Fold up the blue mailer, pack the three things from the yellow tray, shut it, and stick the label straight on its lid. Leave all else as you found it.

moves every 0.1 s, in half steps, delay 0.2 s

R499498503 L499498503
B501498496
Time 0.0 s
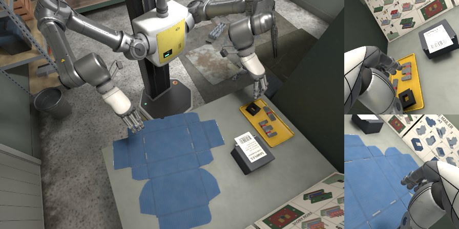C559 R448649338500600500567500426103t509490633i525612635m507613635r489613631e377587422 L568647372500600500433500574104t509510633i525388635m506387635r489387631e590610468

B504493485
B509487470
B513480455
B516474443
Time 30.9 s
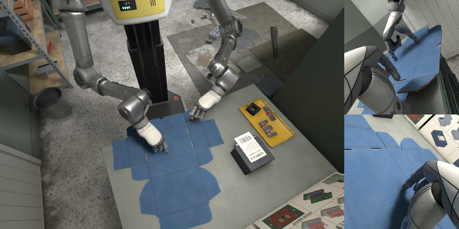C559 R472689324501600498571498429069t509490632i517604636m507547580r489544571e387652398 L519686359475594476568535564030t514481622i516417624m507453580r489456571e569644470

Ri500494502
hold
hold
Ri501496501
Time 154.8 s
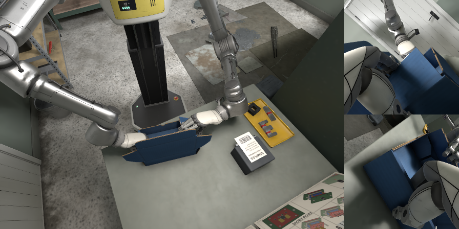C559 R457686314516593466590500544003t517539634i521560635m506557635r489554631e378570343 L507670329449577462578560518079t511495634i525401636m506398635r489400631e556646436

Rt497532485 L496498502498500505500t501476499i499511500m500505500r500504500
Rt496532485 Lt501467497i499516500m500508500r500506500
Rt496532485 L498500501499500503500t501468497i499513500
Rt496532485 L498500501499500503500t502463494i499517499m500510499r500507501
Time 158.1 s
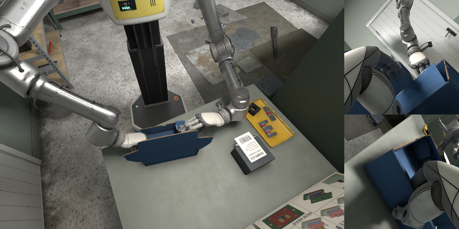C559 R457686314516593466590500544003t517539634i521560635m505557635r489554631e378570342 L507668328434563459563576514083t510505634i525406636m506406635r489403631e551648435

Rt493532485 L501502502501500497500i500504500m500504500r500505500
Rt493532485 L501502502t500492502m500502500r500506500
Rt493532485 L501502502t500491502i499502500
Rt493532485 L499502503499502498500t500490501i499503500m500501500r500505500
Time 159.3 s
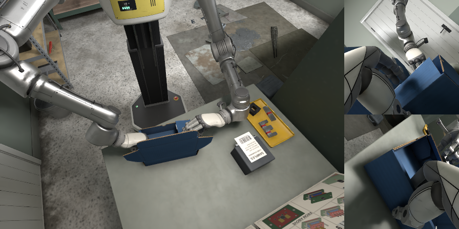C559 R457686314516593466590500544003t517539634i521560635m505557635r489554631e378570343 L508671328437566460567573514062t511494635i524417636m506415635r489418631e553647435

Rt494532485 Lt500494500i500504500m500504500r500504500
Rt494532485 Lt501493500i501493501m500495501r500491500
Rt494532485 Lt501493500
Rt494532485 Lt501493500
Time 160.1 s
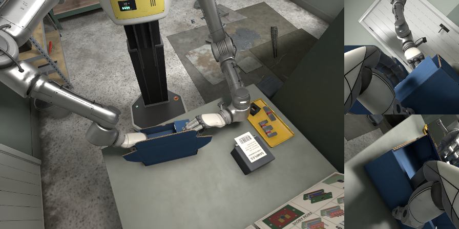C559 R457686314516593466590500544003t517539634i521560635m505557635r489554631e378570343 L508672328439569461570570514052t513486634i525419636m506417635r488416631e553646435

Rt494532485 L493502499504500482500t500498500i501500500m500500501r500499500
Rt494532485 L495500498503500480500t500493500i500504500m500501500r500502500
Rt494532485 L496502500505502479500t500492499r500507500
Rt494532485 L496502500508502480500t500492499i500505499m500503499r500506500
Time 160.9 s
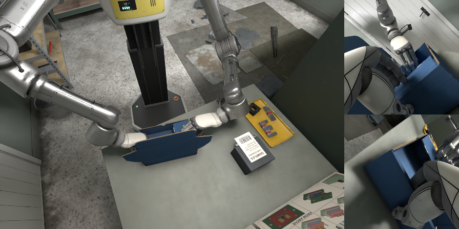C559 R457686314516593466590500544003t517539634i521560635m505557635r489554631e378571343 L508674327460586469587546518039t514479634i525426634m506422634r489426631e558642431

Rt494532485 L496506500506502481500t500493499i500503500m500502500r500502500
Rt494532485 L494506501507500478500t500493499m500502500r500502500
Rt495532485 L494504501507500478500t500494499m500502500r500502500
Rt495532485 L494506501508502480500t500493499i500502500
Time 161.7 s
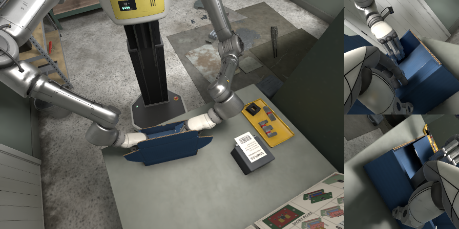C559 R457686314516593466590500544003t517539634i521560635m505557635r489554631e378570342 L508677327485596478596519520032t514476634i525429635m506426635r489430631e560638424

Rt495532485 L498512501508502480500t500494499
Rt495532485 L498508501t499497500i500501500
Rt495532485 L499510503503500496500t499494499i500502500
Rt495532485 L501522502504500498500t499493499
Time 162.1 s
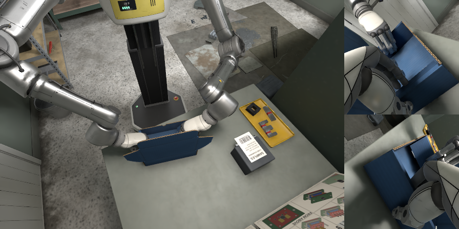C559 R457686314516593466590500544003t517539634i521560635m505557635r489554631e378570342 L508678327499599483598504520030t514475633i525431635m506427635r489432631e559636420

Rt495532485 L503534501505500497500t500491499i500503500m500502500r500501500
Rt495532485 L503540501505500497500t500491499i500503500
Rt495532485m501494497 L501536502505500497500t499490498i500505499m500503499r500502500
Rt495532485 L502528504t499489498i499506499m500503500r500502500
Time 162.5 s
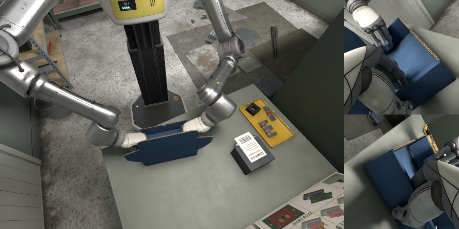C559 R457686314516593466590500544003t517539634i521560635m505557635r489554631e378570343 L508683327501599486598502520026t515472634i525432635m506428635r489432631e558636419

Rt495532485 L502520504502500499500t499488497i499507498m500503499r500502500
Rt495532485m499493496 Lt499487497
Rt495532485 Lt499486497i499508498m500502500r500502499
Rt495532485 L505514504t499485496
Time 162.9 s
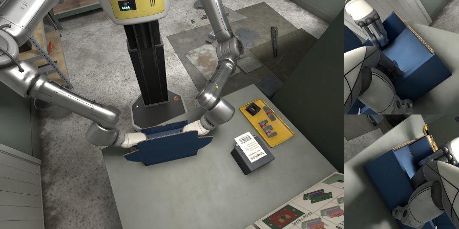C559 R457686314516593466590500544003t517539634i521560635m507558635r489554631e378571343 L508686327502599487598501520023t515471633i524432635m506431634r489434631e557636418

Rt495532485m500493497 L506514503t499484496i499509498m500502500r500502499
Rt495532485 Lt499483495i499510497m500502499
Rt495532485 L507514505t499482495i499511497
Rt495532485 Lt499481495m500503499
Rt495532485 L507514505t499480495i499512497
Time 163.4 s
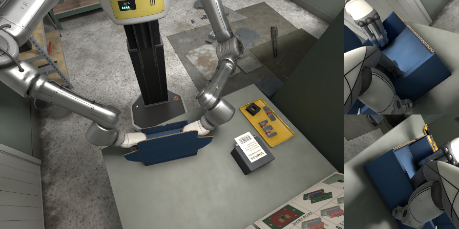C559 R457686314517593466590500544003t517539634i521560635m506558635r489554631e378571343 L509686327501599487598501520022t515470633i524432635m506431634r489434631e557636419

Rt495532485 L509514504t499480494i499513496m500504499
Rt495532485 Lt499479493i499514495m500504498r500503499
Rt495532485 Lt499478493i498515495m500505498
Rt495531485 Lt499477493i498516495
Rt495531485 L510514506500500504500t499477492m500506498r500504499
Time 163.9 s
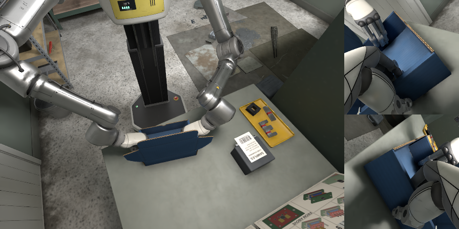C559 R457686314517593466590500544003t517539634i521560635m506558635r489554631e378571343 L509686327501599487598501520022t515469633i525432635m506431634r489433631e558636419

Rt495531485 L512514505498500510500t499476492i498517495
Rt495531486 L513514507498500513500t499475491i498518494
Rt495531486 L510514506498500513500t498475491m500507497r500505498
Rt495531486 L510514506499500514500t498475491i498519493
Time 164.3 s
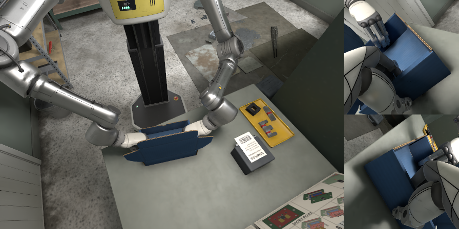C559 R457686314517593466590500544003t517539633i521560635m506558635r489554631e378571343 L510686327494599486598509520020t516467633i525431635m507431634r489433631e558636420

Rt495531486 L510514506499500514500t498474491i497520493r500506498
Rt495531486 L510514506498500513500t498475491m499508497
Rt495531486 L510512506498500513500t498476491
Rt495531486 L510512506499498512500t497476491i498521492
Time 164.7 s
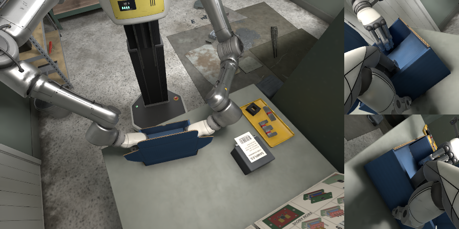C559 R457686314517593466590500544003t517539634i521560635m506558635r489554631e378571343 L510686327486598484597517519019t516466632i525431635m507431635r488432632e559637422

Rt495531486 L510512506500498513500t497477492i498522492m500510496r500508497
Rt495531486 L510512506499498514500t497478493
Rt495531486 L510512506498498513500t496478493
Rt495531486 L510510506498498513500t496479492
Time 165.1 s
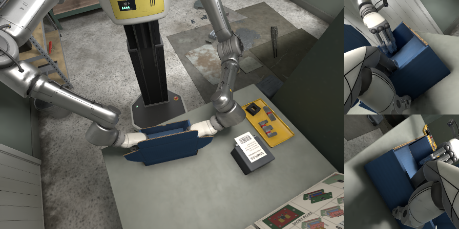C559 R457686314517593466590500544003t517540633i521560635m506558635r489554631e378571343 L511686327477596483595526519019t516465632i526430636m507430635r488431632e559638423

Rt495531486 L508510507498500513500t496479493
Rt495531486 Lt495480493
Rt495531486 Lt495481493
Rt495531486 Lt495482494r501509497
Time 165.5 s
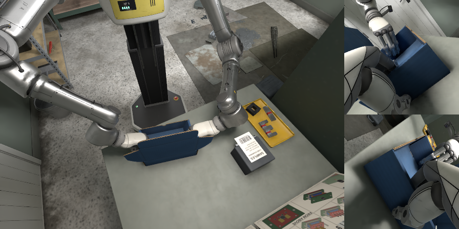C559 R457686314517593466590500544003t517539634i521560635m506558635r489554631e378571343 L511686327471594481593532518015t517463631i526432635m507431635r488431632e559638424

Rt495531486 L503508505501498502500t494482494
Rt495531486 Lt494484495i497519492m499508496
Rt496531486 L501508506503498494500t493488496i497516493m499507496
Rt496531486 L498508505504498486500t492491498i498514495m500506497
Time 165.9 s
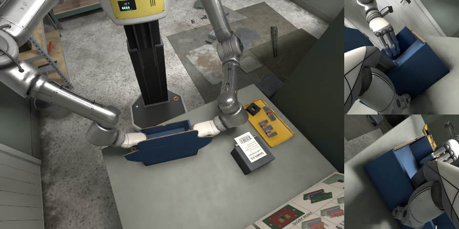C559 R457686314517593466590500544003t517539634i521560635m506558635r489554631e378571342 L511686327471594481593532518013t517462631i525433635m506432634r489432631e559638424

Rt496531486 L497508504505500479500t491492498m500505498r500507498
Rt496531486 L496508505504500478500t491491498
Rt496531486 L496510505506498477500t492488497i498515495m500506498r500505498
Rt496531486 L496510505507498478500t492487496
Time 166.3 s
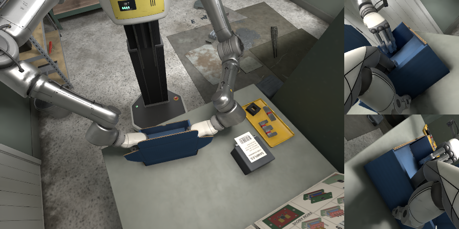C559 R457686314517593466590500544003t517539633i521560635m506558635r489554631e378571343 L510686327485598484597518519015t516465632i525435634m506434634r489435631e559637423

Rt496531486 L496510505507500478500t493487496i498512496m500504499r500503499
Rt496531486 L496512505507500478500t493485495i498512496r500502500
Rt496531486 L498512505505500484500t495475491i497516494m499505498r500502500
Rt496531486 Lt495473490i497517494
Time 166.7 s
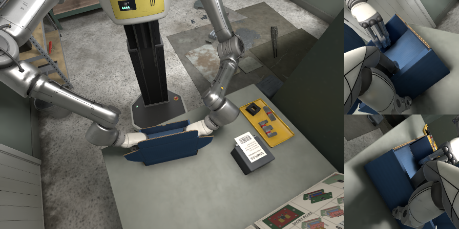C559 R457686314517593466590500544003t517539634i521560635m506558635r489554631e378571342 L510686327499599487598504520014t516467633i525437634m507436633r489437630e558636419

Rt496531486 L503512505t495472489m500505498r500503499
Rt496531486 Lt495472489i498517493
Rt496531486 Lt495472489
Rt496531486 Lt494472489
Rt496531486 L506512506499500503500t494472489
Rt496531486 L507512505498500508500t494472489
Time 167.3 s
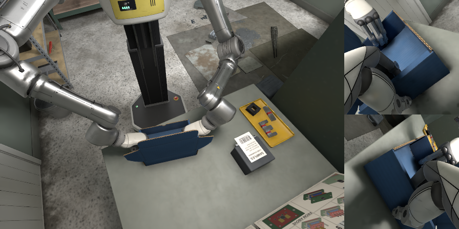C559 R457686314517593466590500544003t517540633i521560635m506558635r489554631e378571343 L510686327502599488598501520013t516467633i525437634m507437633r489438630e558635419

Rt496531486 L508512507498500510500t494472489
Rt496531486 L510512506499500512500t494472489
Rt496531486 L510512506498502513500t493473489
Rt496531486 L510512506498502513500t493474489
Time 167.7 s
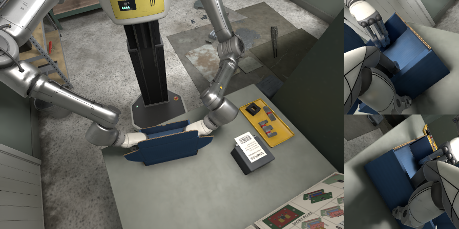C559 R457686314517593466590500544003t517540633i521560635m506558635r489554631e378571343 L510686327495599486598508520013t516466633i525437634m507436633r489437630e559636420

Rt496531486 L508512507498500513500t493474490
Rt496531486 L508510507499500512500t492476491i497518493
Rt496531486 L508510507499500512500t492476491
Rt496531486 L508510507499500512500t492477491r500505498
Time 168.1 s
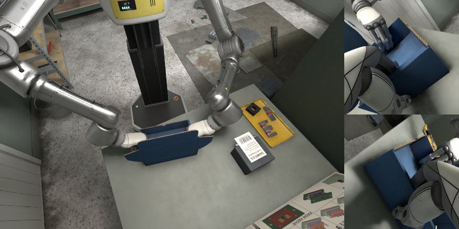C559 R457686314517593466590500544003t517540633i521560635m506558635r489554631e378571343 L511686327485598484597518519011t516464632i526436634m507436633r489436631e559637422

Rt496531486 L508510507499500512500t492477491
Rt496531486 L508510507498500510500t491478491m499507497
Rt496531486 L508508507498500510500t491479492i496519492
Rt496531486 L508508507498500510500t491479492
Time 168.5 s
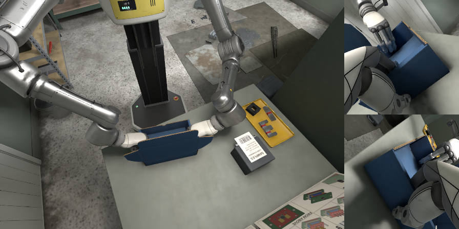C559 R457686314517593466590500544003t517540633i521560635m506558635r489554631e378571343 L511686327479596483595524519010t517462632i526437635m507435634r490435631e560637423

Rt496531486 L507508505499500507500t490480492
Rt496531486 L506506506500500504500t490481492
Rt496531486 L503506505t490480493i495519492m500508497r500506498
Rt496531486 Lt490480493
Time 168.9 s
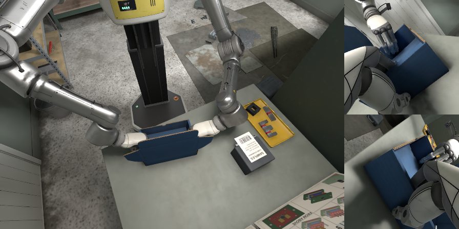C559 R457686314517593466590500544003t517540633i521560635m506558635r489554631e378571343 L512686327474595482594529519007t517460631i526438634m506437633r490436631e559638424

Rt496531486 Lt490480493
Rt496531486 L500506504500498496500t490480493i498519492
Rt496531486 L498504505501498488500t490481492r499505498
Rt496531486 L497504506500498484500t490481492m500507497
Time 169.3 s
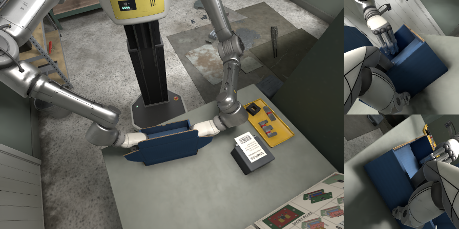C559 R457686314517593466590500544003t517539634i521560635m506558635r489554631e378571343 L512687328475595482594528519004t517459631i524440634m507438633r490437630e560638424

Rt496531486m500492496 L497504506500498484500t490480492i494517492
Rt496531486 L498504505500500484500t490479491m500506498
Rt496531486 L498504505500500484500t492482493i496514493m499504498
Rt496531486 L497502504499498485500t496492497i501507497m500502499r500501500
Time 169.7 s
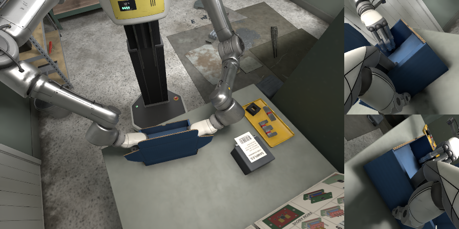C559 R457686314517593466590500544003t517539634i521560635m506558635r489554631e378571342 L512687328488598482597516520004t517460632i523440634m507439633r489438630e560638424

Rt496531486 L497502504498498488500t500501500i503500500m500500499r500499500
Rt496531486 L497502504498500488500m500499500
Rt496531486 L497502504498500488500i501499500m500499500r500498500
Rt496531486 L499500503498500488500t500501500m500499500
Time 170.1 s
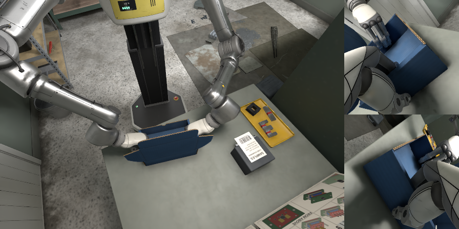C559 R457686314517593466590500544003t517539634i521560635m506558635r489554631e378571343 L511687328497598481598507521007t517462632i527439635m507438633r489438630e560637424

Rt496531486 L497500504496500488500t500502500i501498500m500498500r500497500
Rt496531486 L499498498481502485500i500499500m500498500r500498500
Rt496531486 L500498496463502481500t500501500
Rt496531486 L501498493451504481500t500499500
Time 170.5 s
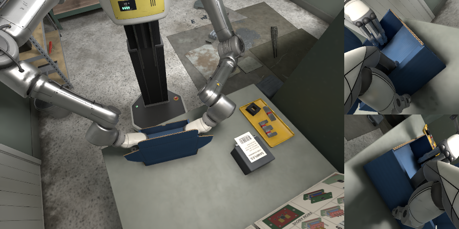C559 R457686313517593466590500544003t517539634i521560635m506558635r489554631e378570343 L511687327505597476598500520011t516464632i528437635m507436633r489435630e560638425

Rt496531486 L500498491448504480500t500498500
Rt496531486 L502498490447504481500i500501499
Rt496531486 L499498489447504481500
Rt496531486 L501500488447504481500
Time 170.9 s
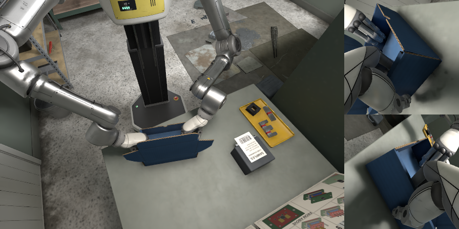C559 R457686314516593466590500544003t517540633i521561635m506557635r489553631e378571343 L512686323518578440598492519010t517462632i528437634m507436633r489435630e558644436

Rt496531486 L501500488448504480500
Rt496531486i500479490 L501504493458502484500
Rt496531486 L501508497469502489500t500498499
Rt496531486 L500514500481502494500i499502500
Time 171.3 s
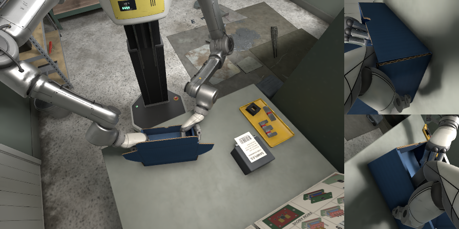C559 R457686313516593466590500544003t517540633i522561636m506557635r489553631e378571343 L513684320524553419597487520010t517462632i528437634m507436633r489435630e553650446

Rt496531486i500479491 L502522504486500494500
Rt496531486 L500528504486500494500
Rt497531486i497482492 L501532506484500495500
Rt497532486i493488496 L503532505482500496500
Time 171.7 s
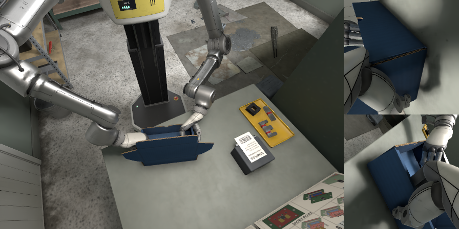C559 R457686314517592466590499543004t517538634i531562636m506556635r489552630e378571342 L512684320523549416597486519010t517462632i528437634m507436633r489435630e552651447

Rt497532486i493487495 L503532505
Rt497531486i495481492r500498499 Li500501500
Rt497530486
Rt497530486i496480491 L502528504t501497500
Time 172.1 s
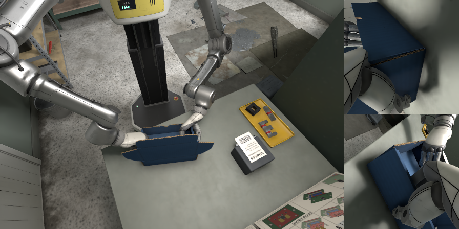C559 R457686314517593466590500543004t517540633i526563636m506557635r489553630e378571343 L512685320523550416597486519010t517463632i527438634m507436633r489435630e553650447

Rt497530486i496479491r500498499 L502518504485498497500t501497499e467520522
Rt497530486 L503504501493498499500t501496499e479514511
Rt497530486 L502492499501498502500
Rt497530486i498478490 L502484499512500505500t501496499
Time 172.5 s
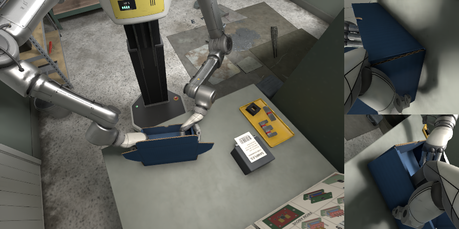C559 R457686314516593466590500544004t517540633i523562636m506557635r489553630e378571343 L513685320523553419597486519009t517462631i528437635m507436633r489435630e553650446

Rt496530486 L500484504528502510500
Rt497530487i496480492 L500492509540504515500t501496499
Rt497532486i493489496 L501498511549506519500i500502499e546446433
Rt498532486i493488495 L503500510553508519500t499504502i498501500m500497502r500498501e538444426
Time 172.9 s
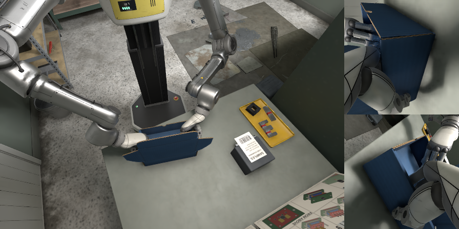C559 R457686313517593466590500543004t516538634i530560635m506556635r489553630e378570343 L512684321518568429598490515008t517461631i528436635m507436633r489435630e559645439

Rt497532486i495484493 L501502511552508517500t498508503i497499500m500501502r500502501e527446427
Rt497531486 L500502509548508518500
Rt497531486i496482492 L500500509533508512500t499505501m500504500r500504500
Rt497531486 L501498506516508505500i499499500m500505500r500504500
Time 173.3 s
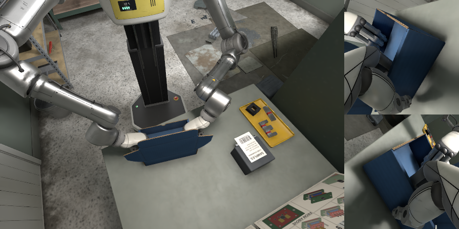C559 R457686314517593466590500544004t517539634i526561636m506557635r489554631e378570343 L512686323505590456600498508015t516467634i525436635m507436635r489436631e565635426

Rt497531486 L500500504505510502500m500505500r500504500
Rt497531486i495484493 L501502502500510500500i500499500m500505500r500504500
Rt498531486 L501502502500506500500t501490498i500504499m499502499
Rt498531486 Lt502477493i499511496m499504497
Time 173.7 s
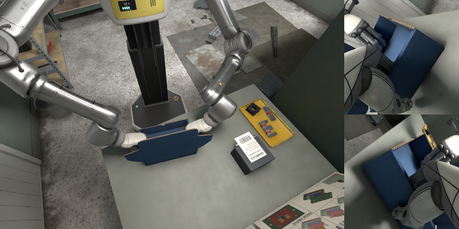C559 R457686314517593466590500544004t517539634i528561636m506557635r489554631e378570342 L512686324500593462600500501015t515469634i525435635m507441636r489441631e566632422

Rt498531487i495483493 Lt504468487i498516493m499507495
Rt498531487 Lt502475489i498514494
Rt498531487 Lt502477491m500508497r500501500
Rt498531486 Lt502476490i497516494m500509496
Rt498531486i495482492 Lt502476489
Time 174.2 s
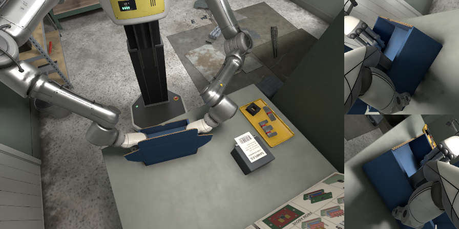C559 R457686314517593466590500544004t517539634i527561636m506558635r489554631e378570343 L512686324500593462600500501004t517460632i524438634m507441635r489443631e566632422

Rt498531486 L497498504t502474488i497518493m499511495r500502500
Rt498531486 Lt502474488
Rt498531486 Lt502474489
Rt498531486 Lt502473488
Rt498531486m499493497 Lt502473488
Rt498531486 Lt502473488 B500500503
Rt498531486i495481492 Lt502473488 B499498515
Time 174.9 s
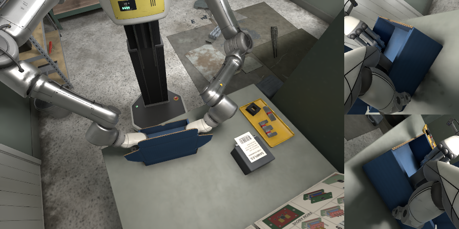C559 R457686314517593466590500544004t517539634i527561636m506558635r489554631e378570343 L512686324500593463600500501004t517460632i524439634m507442635r489444631e566632422

Rt498531486 Lt502473488 B499496534
Rt498531486 Lt502473488 B498494550
Rt498531486 Lt502473488 B498494558
Rt498531486 Lt501473488 B498494557
